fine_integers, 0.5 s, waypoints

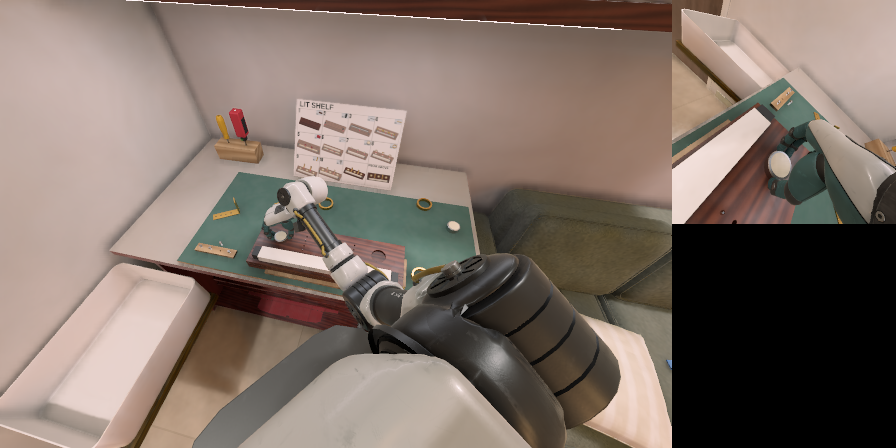R 520 -187 64, 3 3 -100, 65 76 4, 37, tips 16 19 125, 24 72 126, 7 72 126, -10 43 56, -22 42 51. Base. Head -38 52. Camera 54 -49 711, 48 -38 -79, -61 -79 0
52023,-18688,6390,10817,29347,577,3746,1586,1936,12456,2407,7185,12573,657,7180,12564,-1000,4321,5583,-2190,4186,5080,0,0,0,-6616,9066

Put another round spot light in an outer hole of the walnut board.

51980,-18743,6384,10695,29410,619,5418,1489,1102,12440,2402,7985,12565,673,7971,12558,-994,4056,6275,-2092,3924,5767,-19,36,0,-6601,9069
